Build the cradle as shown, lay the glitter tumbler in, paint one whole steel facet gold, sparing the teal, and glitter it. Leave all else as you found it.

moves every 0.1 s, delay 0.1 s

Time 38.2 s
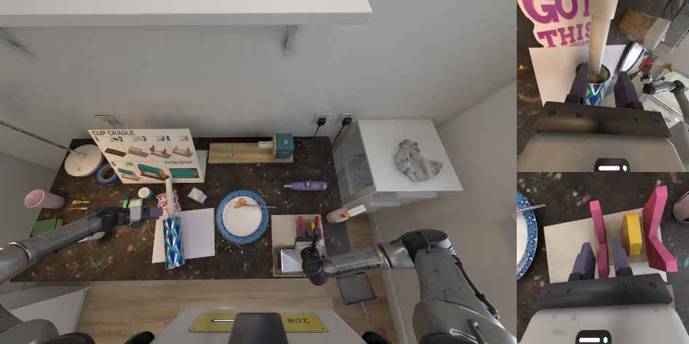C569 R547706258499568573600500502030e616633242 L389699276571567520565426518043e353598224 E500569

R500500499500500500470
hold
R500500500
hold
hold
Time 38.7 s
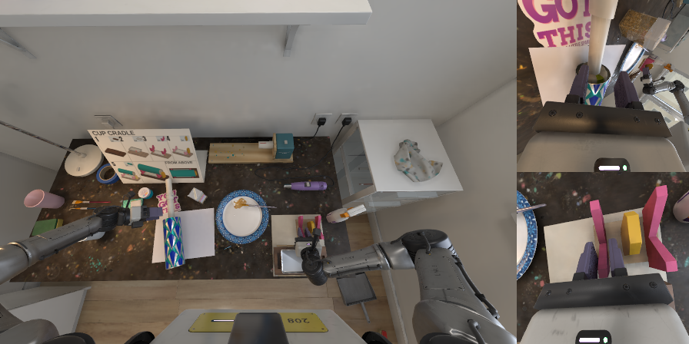C569 R547706258499568573600500502013e616633242 L389699276571567520565426518043e353598224 E500569

hold
hold
hold
R500497500
R500494500
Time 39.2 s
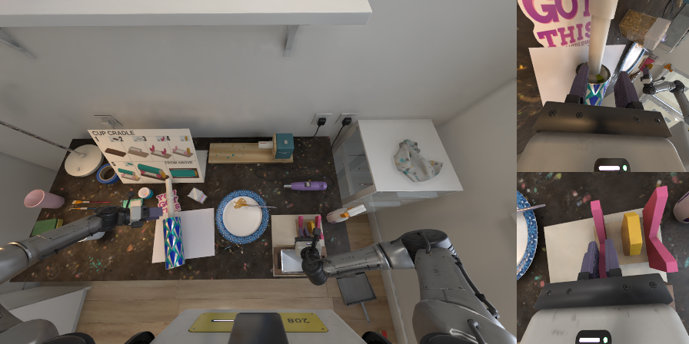C569 R547706258499568573600500502011e616633242 L389699276571567520565426518043e353598224 E500569

R500490500
R500487500e503495504
R500485500
R500485500
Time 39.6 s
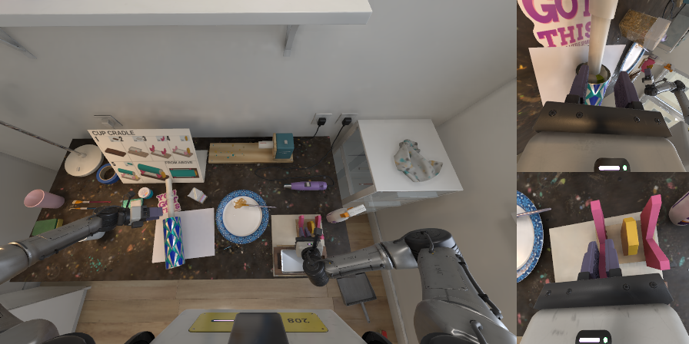C569 R547701258499568573600500502011e618631243 L389699276571567520565426518043e353598224 E500569

R500488499
R498490497
R491489490501500498500
R483486482501500496500
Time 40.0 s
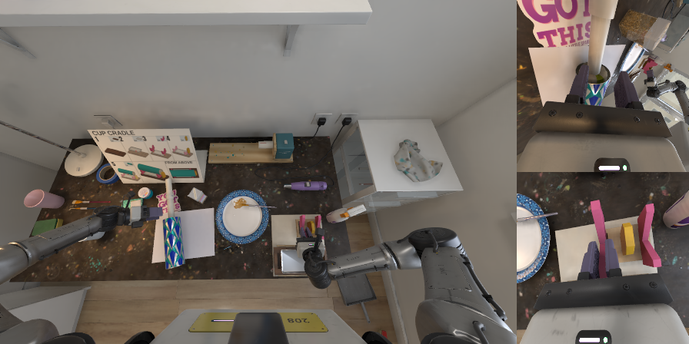C569 R546696257499568574600499502011e618631243 L389699276571567520565426518043e353598224 E500569

R476488475502500495500
R474492472502501495500e475528488
R475498472502501496500e477529476
R478501473501500497500e482526466
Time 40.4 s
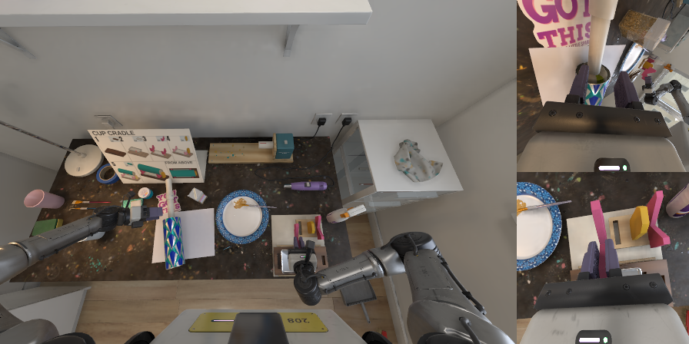C569 R537692247504566575600493502011e611638240 L389699276571567520565426518043e353598224 E500569

R479502474501500497500e485524461
R479502475501500497500e484522460
R478502475502500498500e483519459
R479502475502499498500e483516458
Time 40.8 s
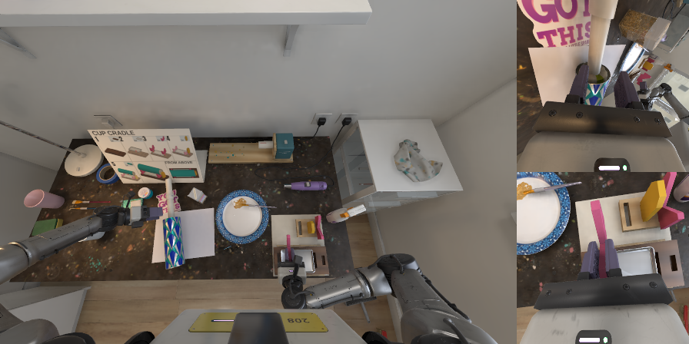C569 R528693236507565576599488501011e604649225 L389699276571567520565426518043e353598224 E500569

R480502475501499497500e483514458
R481502477e483511459
R486501483501500499500e487507469
R492501489501500499500e492504479
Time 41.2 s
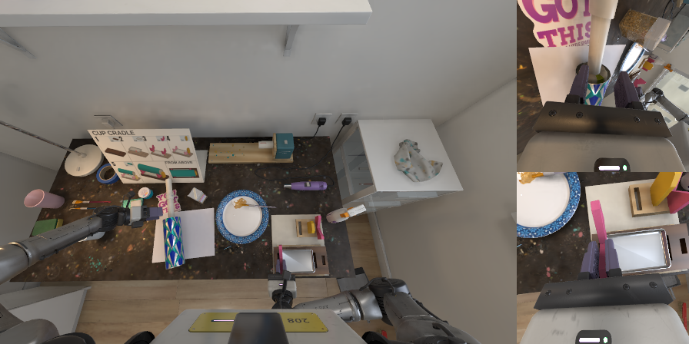C569 R520694226508563577599485501011e596655205 L389699275571567520565426518043e353598224 E500569

R496500495500500499500e496501487
R498500498e498500489
R499500499
hold
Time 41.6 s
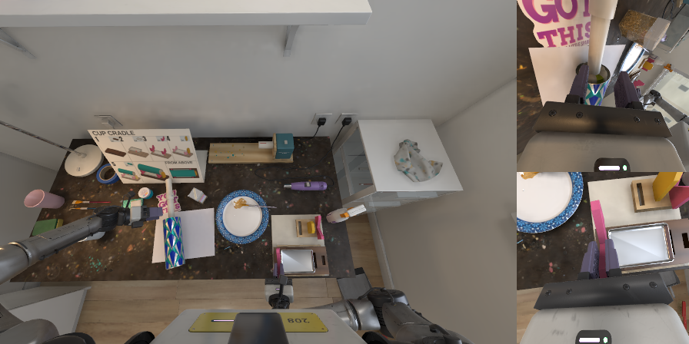C569 R519694224509563577599484501011e595656201 L389699276571567520565426518043e353598224 E500569

hold
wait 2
R500502500
R501504500
R502507500
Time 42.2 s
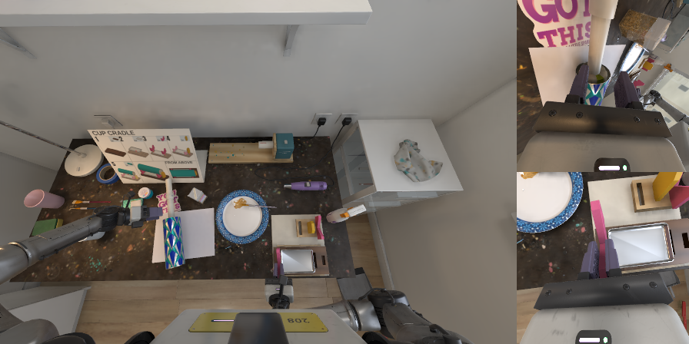C569 R519694224509563577599484501011e595655200 L389699276571567520565426518043e353598224 E500569

R502509499
R502509499
R501506499
R501505500
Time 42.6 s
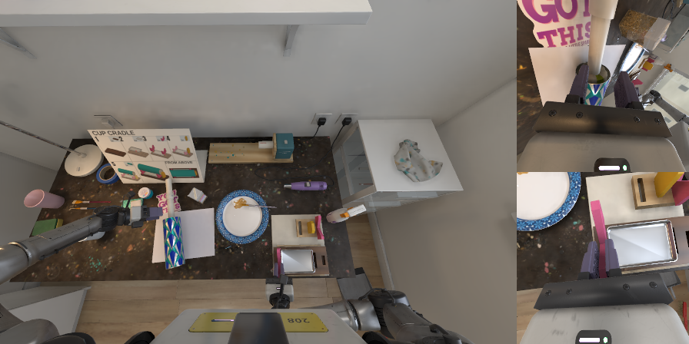C569 R520698224509563577599484501011e595655200 L389699276571567520565426518043e353598224 E500569

R501505500
R500506500
R500505499
R500503498
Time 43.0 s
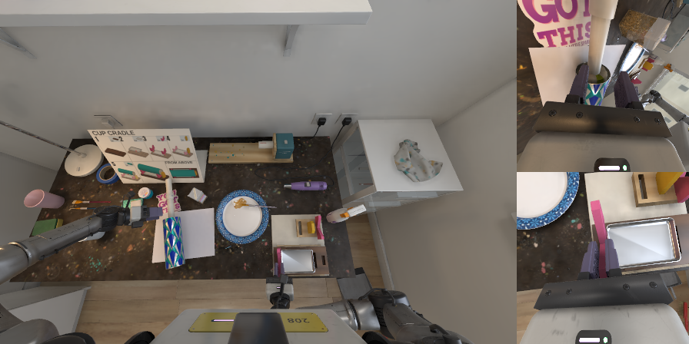C569 R520700224509563577599484501011e595655200 L389699276571567520565426518043e353598224 E500569

R500501497
R500500498497500500500
R500500501495500500500
R499501502496500500500
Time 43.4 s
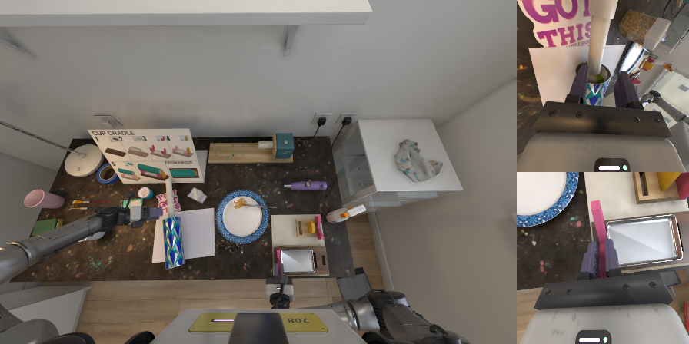C569 R520700223509565575599484502011e595655200 L389699275571567520565426518043e353598224 E500569

R498501502
R499501501499500503500
R502501501500500507500
R504502501500500511500
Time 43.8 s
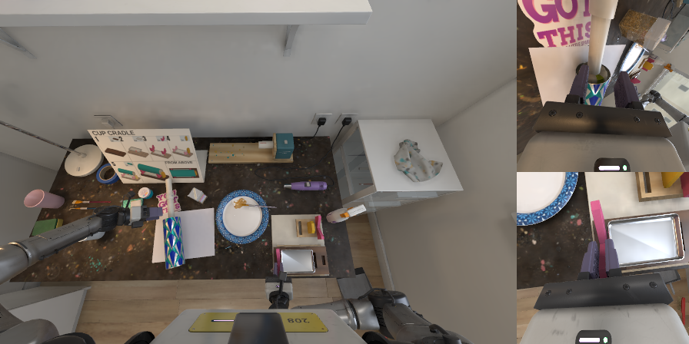C569 R520701224507568573599487502011e597655201 L389699275571567520565426518043e353598224 E500569

R505502500500500512500
R504502500500500508500
hold
hold
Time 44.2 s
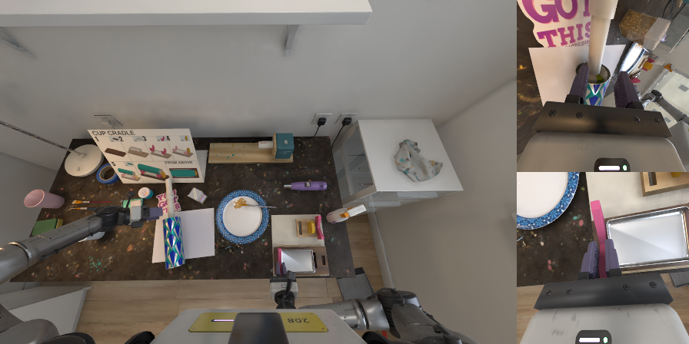C569 R521702224498568573600500502011e601653201 L389699276571567520565426518043e353598224 E500569

hold
R500502501
R500505501
R500506501
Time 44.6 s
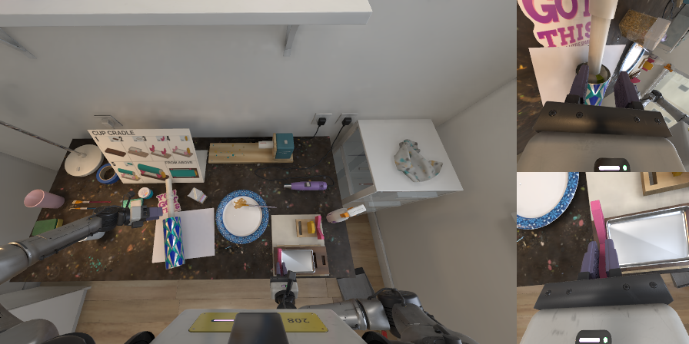C569 R521702224498568573600500502011e601653201 L389699276571567520565426518043e353598224 E500569

R500504501
R500502501
hold
hold
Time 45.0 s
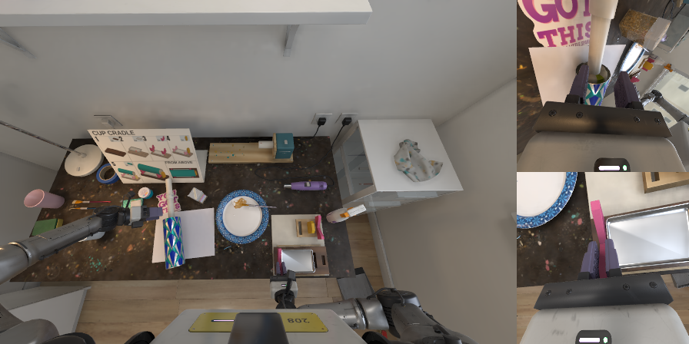C569 R521704224498568573600500502011e600653201 L389699275571567520565426518043e353598224 E500569

hold
R500500500500500500519
hold
hold
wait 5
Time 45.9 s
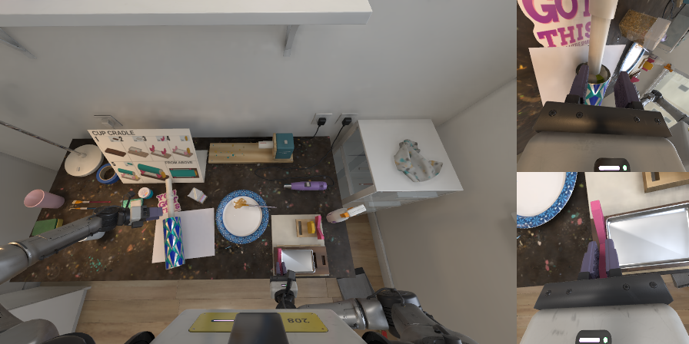C569 R521704224498568573600500502020e600653201 L389699276571567520565426518043e353598224 E500569

hold
hold
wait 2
R500497500
R500492499
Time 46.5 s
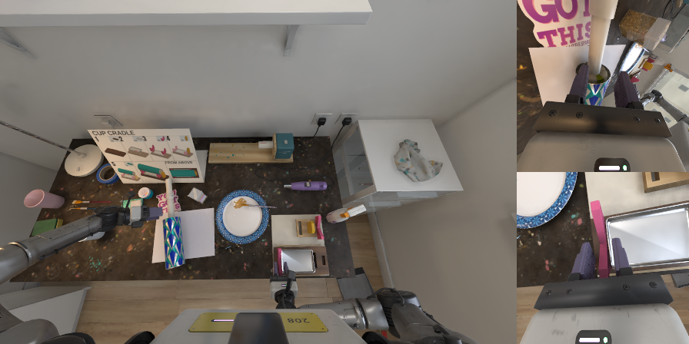C569 R521704224498568573600500502030e600653201 L389699276571567520565426518043e353598224 E500569

R500485498
R501480497
R502478498
R504479499e507496502
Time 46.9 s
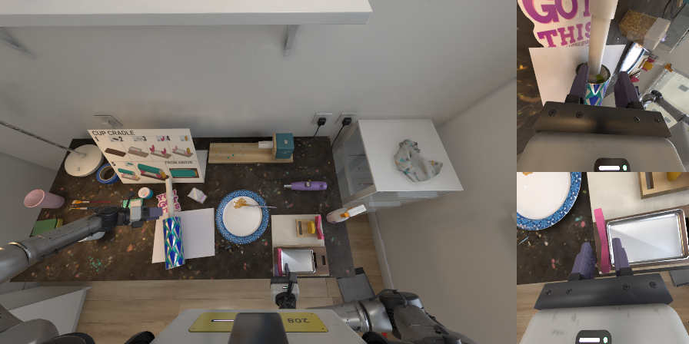C569 R521696223498568573600500502030e602652200 L389699276571567520565426518043e353598224 E500569

R512484504e513493506
R521490511
R531496517
R535499520
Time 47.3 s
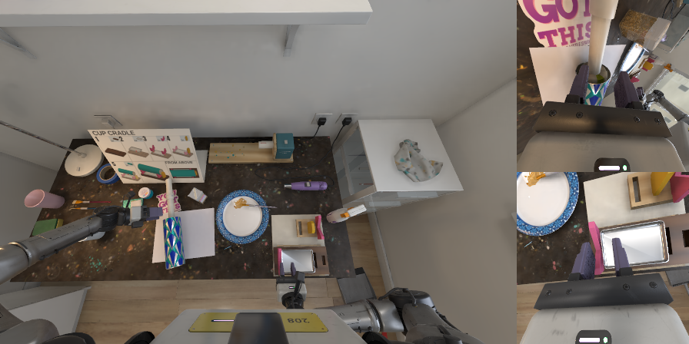C569 R529691227498568573600500502030e610647203 L389699276571567520565426518043e353598224 E500569

R537501522
R537501522
R537501521
R537501521
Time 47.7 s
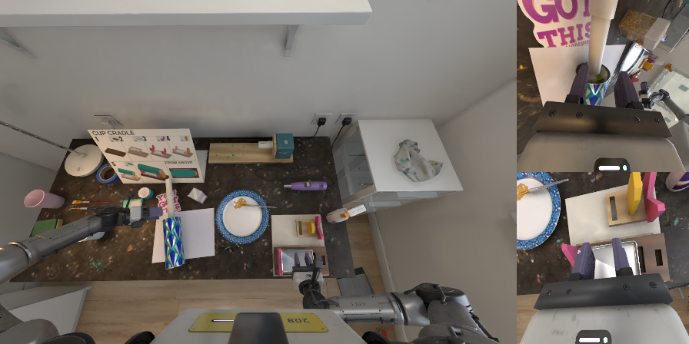C569 R542692235498568573600500502030e620639207 L389699276571567520565426518043e353598224 E500569

R537501522500501500500
R537501522e524471511
R536501520e522471510
R533501519
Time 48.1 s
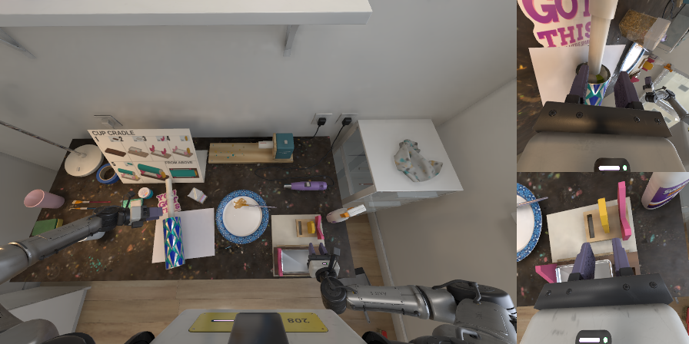C569 R558692244499568573600500501030e631628211 L389699276571567520565426518043e353598224 E500569

R524501514
R515501509
R507500504
R503500502
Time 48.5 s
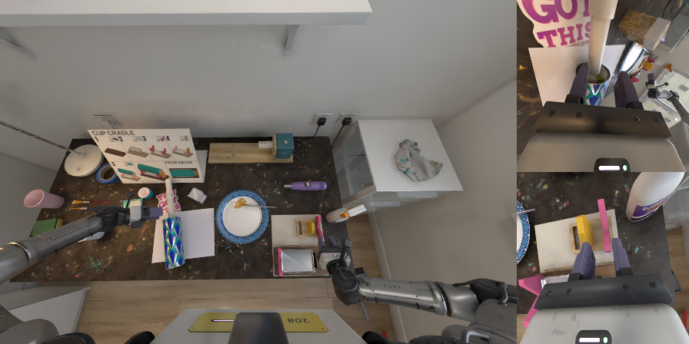C569 R567693249499568573600500501030e637619213 L389699276571567520565426518043e353598224 E500569

R501500501
hold
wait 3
R500503501
R500506503
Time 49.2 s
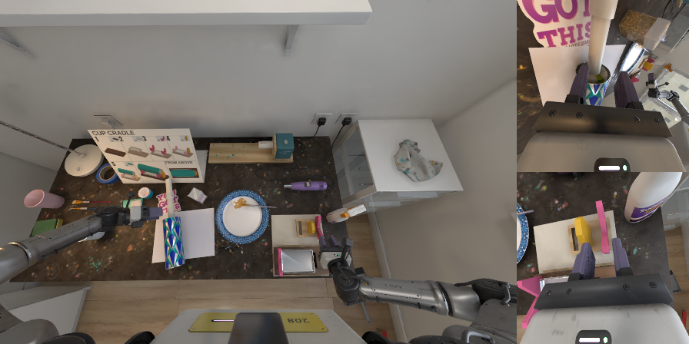C569 R567693250499568573600500501030e637618213 L389699276571567520565426518043e353598224 E500569

R500510507
R500514510
R500517512
R500518512
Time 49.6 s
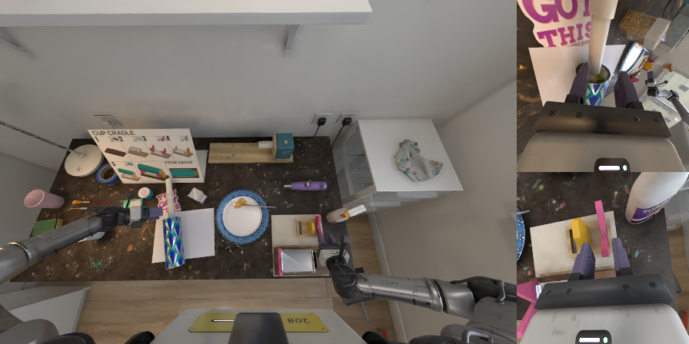C569 R567696252499568573600500501030e636620214 L389699276571567520565426518043e353598224 E500569

R500518512
R501516511500499500500
R500512508
R500508505
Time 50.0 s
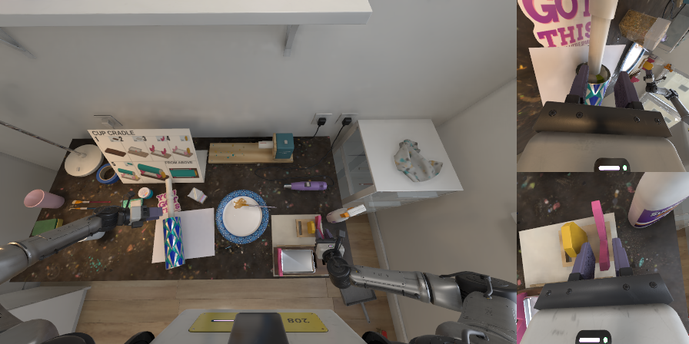C569 R567704257499568573600500502030e633624216 L389699276571567520565426518043e353598224 E500569

R500504502
hold
hold
R500500500500500500470
hold
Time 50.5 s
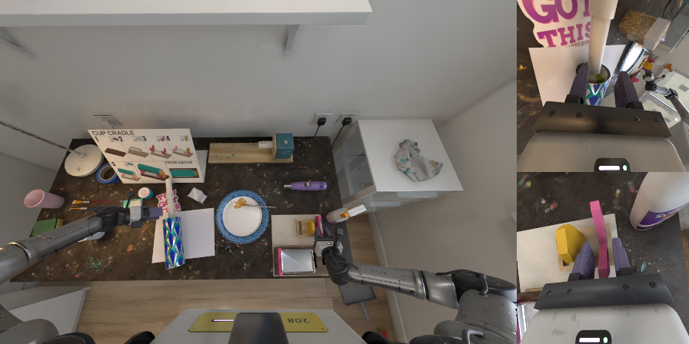C569 R567706258498568573600500502030e632625216 L389699276571567520565426518043e353598224 E500569

hold
hold
hold
hold
hold
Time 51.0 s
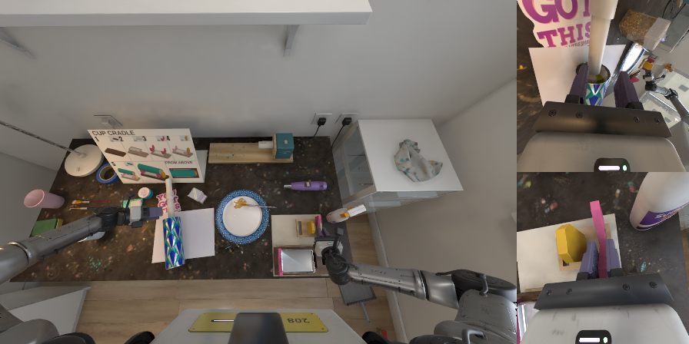C569 R567706258498568573600500502012e632625216 L389699276571567520565426518043e353598224 E500569

hold
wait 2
R500497500
R500495500
R500490500
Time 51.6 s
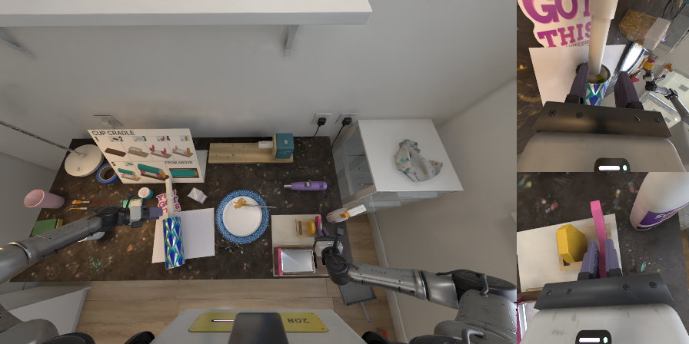C569 R567705258498568573600500502011e633624216 L389699276571567520565426518043e353598224 E500569

R501487500
R501485500
R500485500
R499487499
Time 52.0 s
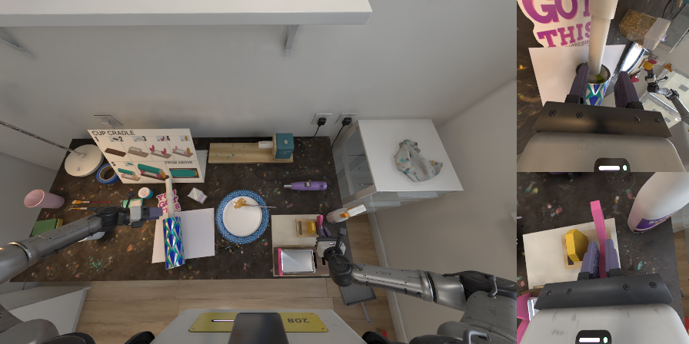C569 R567699258498568573600500502011e635621216 L389699276571567520565426518043e353598224 E500569

R500490496
R499490485501500502500
R498489472501500503500
R497490460501500504500e505494486
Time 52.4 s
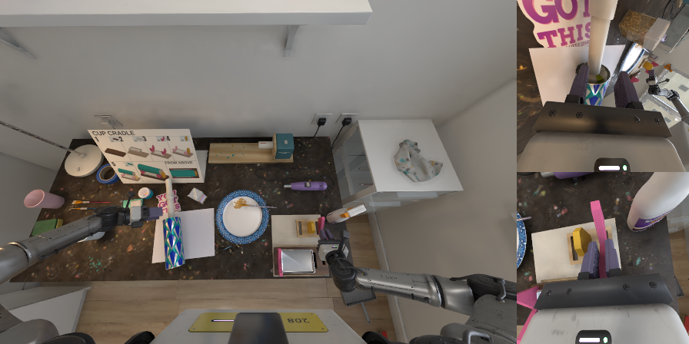C569 R567695254497568574600502502011e636620215 L389699276571567520565426518043e353598224 E500569

R496492455502500505500e503496485
R493496458502500506500
R492500462502500506500
R492502467502500506500
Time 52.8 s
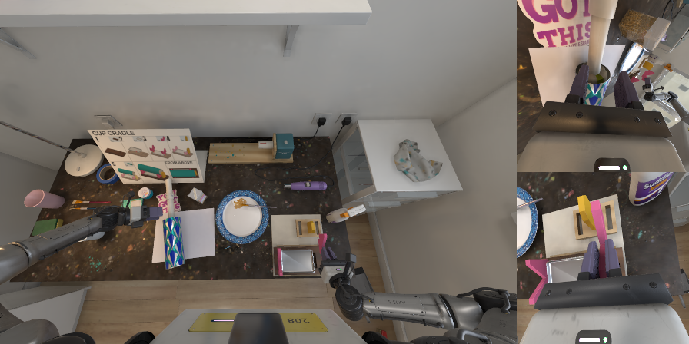C569 R565693235492565575599510502011e637619207 L389699275571567520565426518043e353598224 E500569

R492503470502500505500
R494503479501500503500
R497502487501500502500
R499500494
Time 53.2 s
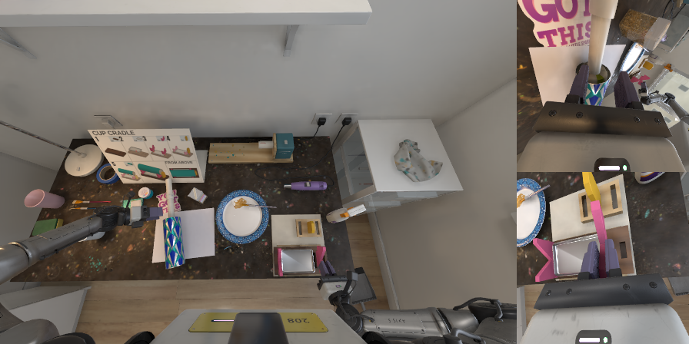C569 R562694226488563577599515503011e636621203 L389699276571567520565426518043e353598224 E500569

R500500497
hold
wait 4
R499501500
R499503500
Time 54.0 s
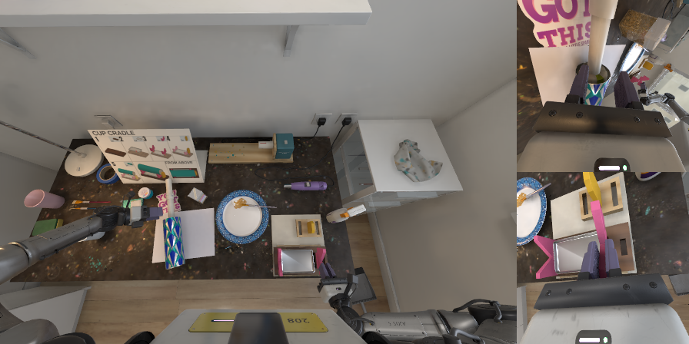C569 R562694225488563577599515503011e636621202 L389699276571567520565426518043e353598224 E500569

R499506500
R499507499
R499508499
R499508500
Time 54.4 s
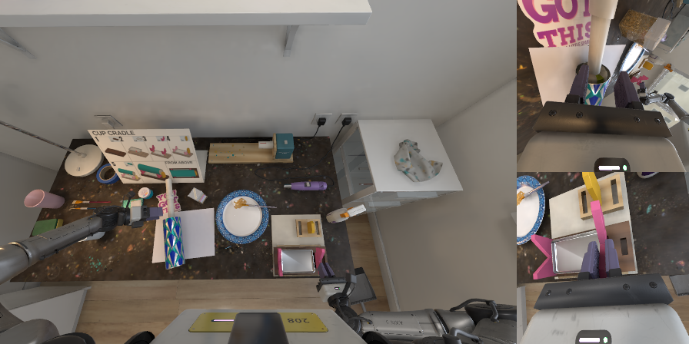C569 R562696225488563577599515503011e634623202 L389699276571567520565426518043e353598224 E500569

R499507500
R499505500
R499504499
R499505500
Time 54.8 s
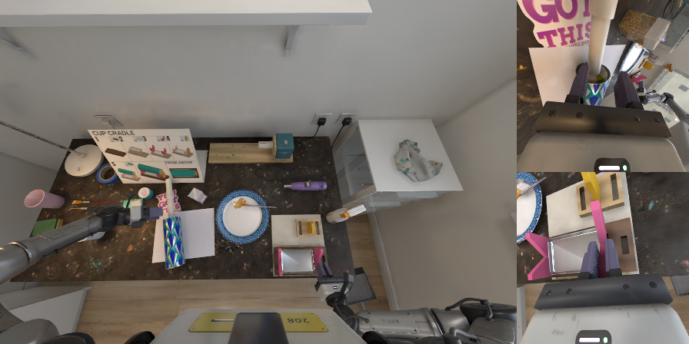C569 R561699225488563577599515503011e634624202 L389699276571567520565426518043e353598224 E500569

R499505500
R500505500
R500503498
R500501497
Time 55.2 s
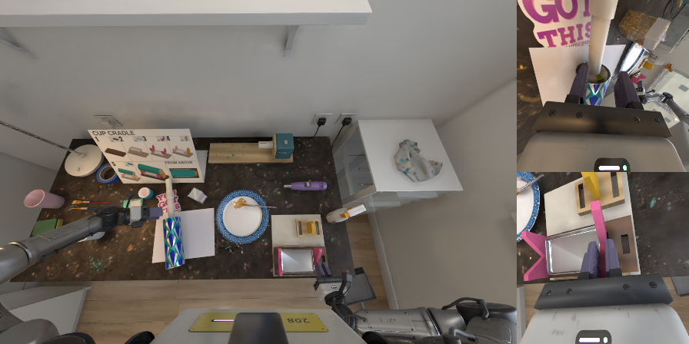C569 R561701225488563577599515503011e633625202 L389699276571567520565426518043e353598224 E500569

R500501498497500500500
R500502500494500500500
R502502501495499500500
R503502501
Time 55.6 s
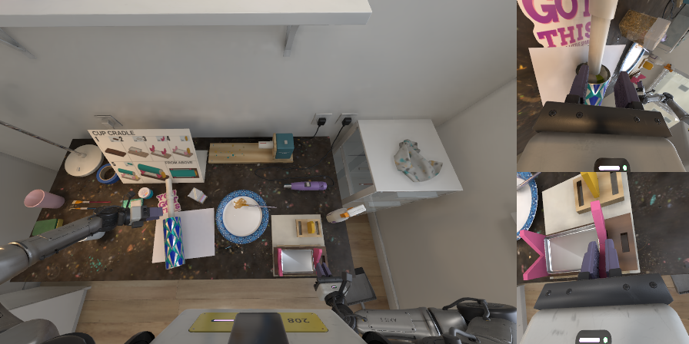C569 R561701225488566574599516502011e633624202 L389699276571567520565426518043e353598224 E500569

R501502500499500497500
R498502500499500492500
R496502500500500489500
R496502500501500488500
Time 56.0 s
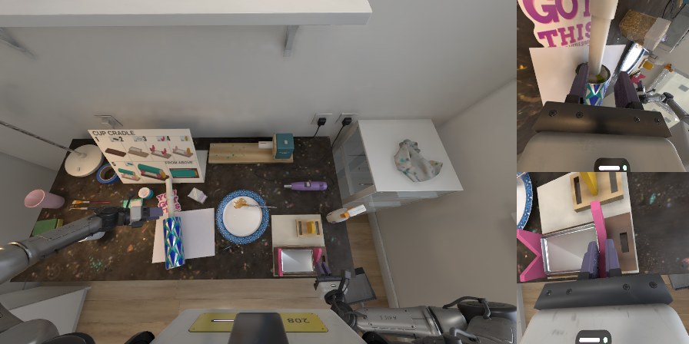C569 R561702225492568573600509502011e632627202 L389699276571567520565426518043e353598224 E500569

R497501500
R499501500500500497500e497504503
R500500500
hold
